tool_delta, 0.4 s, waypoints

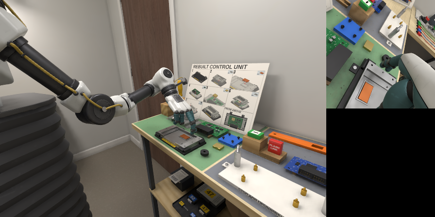R 60 291 604, -2 100 -1, 56 0 -83, 96, tips 15 -11 123, 24 105 125, 6 106 126, -10 40 66, -22 39 60. Base. Camera 356, -3 32 95, 100 9 0

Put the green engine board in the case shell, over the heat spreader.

R510502495496497480464t499523501i500477501m500479500r500500500l500500500 B500500500
